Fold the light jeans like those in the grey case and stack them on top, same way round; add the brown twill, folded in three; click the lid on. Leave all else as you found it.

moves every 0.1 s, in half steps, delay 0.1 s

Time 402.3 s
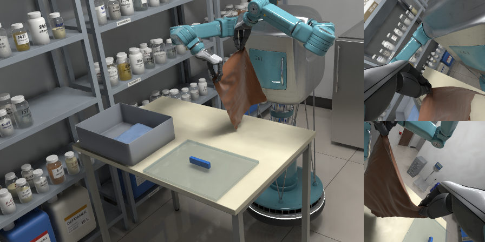C526 R520664676507600500581495442000t512543624i521548625m502549625e484634755 L551643708484599499549507413000t513457624i522450626m504452625e618627646

R498476490486504514500 L502508502496484502500
R500474490486504514500 L502506500496484502500e514480500
R500474492486504514500 L504506500496484500500
R500474492486504514500 L504506500496484500500
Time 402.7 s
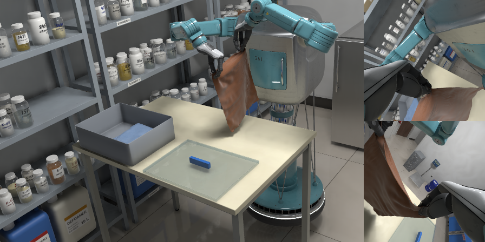C526 R519659673497599490580496440000t512543624i521548625m502549625e484630756 L551645708484598494559505420000t513457624i522450625m504452625e620624646

R502472492486504514500e500474512 L502506500496482500500
R504474494486504514500 L502508500496484500500
R504474494488504514500 L502506500496484500500
R504478496488504512500 L502508500496486500500
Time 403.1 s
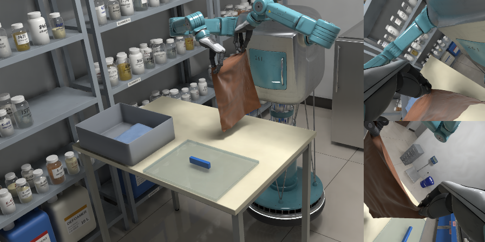C526 R520652671485597479578499438000t512543624i521548625m502549625e484625758 L552646708485598489569502428000t513457624i522450625m504452625e622620646

R504480496490502510500 L502506500496488500500
R502482498490502510500 L502504502496488500500
R502484498492502508500 L502504500498490500500
R500488498494502506500 L500504500498494500500
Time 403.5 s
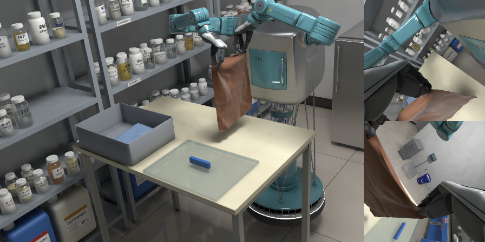C526 R520649670479594473577499436000t512543624i521548625m502549625e484622759 L552647708486598485575501434000t513457624i522450625m504452625e623618647

R500494496496502504500 L500502500498496500500
R500496498
R500498500500500502500 L502500502500498500500
hold
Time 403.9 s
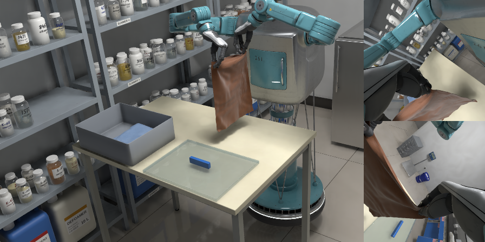C526 R520647670476593472577500436000t512543624i521548625m502549625e484621760 L552648708486598484577500436000t513457624i522450625m504452625e623617647

L500500500
hold
hold
hold
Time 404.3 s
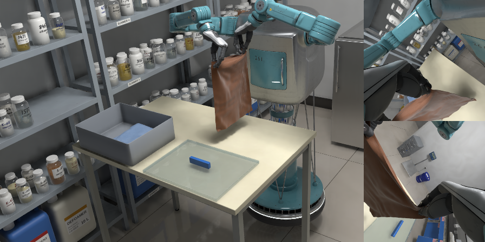C526 R520647670476593472577500436000t512543624i521548625m502549625e484621760 L552648708486598484577500436000t513457624i522450625m504452625e623617647

hold
hold
hold
hold
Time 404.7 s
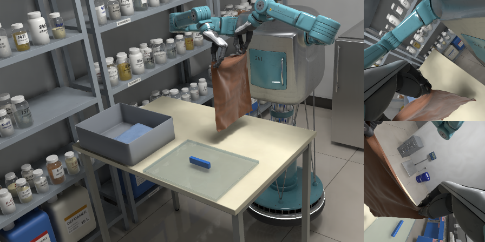C526 R520647670476593472577500436000t512543624i521548625m502549625e484621760 L552648708486598484577500436000t513457624i522450625m504452625e623617647

hold
hold
hold
hold
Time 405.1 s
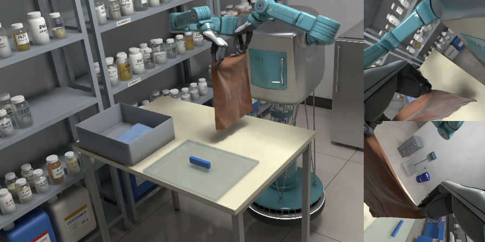C526 R520647670476593472577500436000t512543624i521548625m502549625e484621760 L552648708486598484577500436000t513457624i522450625m504452625e623617647

hold
hold
hold
hold
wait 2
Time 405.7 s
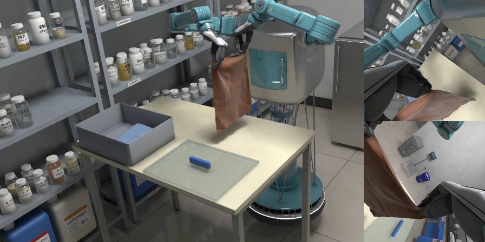C526 R520647670476593472577500436000t512543624i521548625m502549625e484621760 L552648708486598484577500436000t513457624i522450625m504452625e623617647

hold
hold
R498500500 L500500502
R496500502 L498500504
R492500504 L494500506
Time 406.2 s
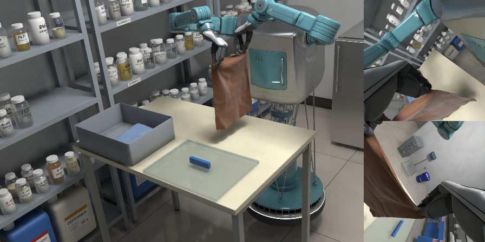C526 R520647670476593472577500436000t512543624i521548625m502549625e484621760 L552648708486598484577500436000t513457624i522450625m504452625e623617647

R490500508 L490500508
R486502510 L488502512
R484502512 L484502516
R480502516 L480502518
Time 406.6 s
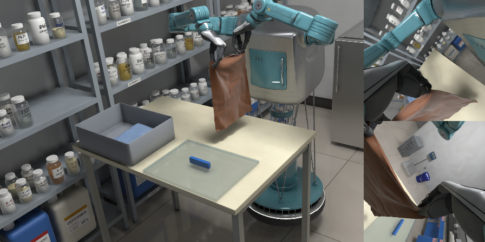C526 R518647671476593472577500436000t512543624i521548625m502549625e483622761 L550648710486598484577500436000t513457624i522450625m504452625e620617648

R476502520 L478504520
R472504522e486502532 L474504524
R468504524 L470504528
R464504528 L468504532
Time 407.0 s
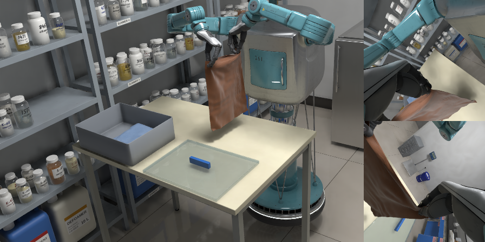C526 R513648676476593471577500436000t512543624i521548625m502549625e480623768 L545649714487598484577500436000t513457624i522450625m504452625e612615651

R462506530 L464506534
R460506532 L462506536
R458506534 L460506536
R458506534 L460506538
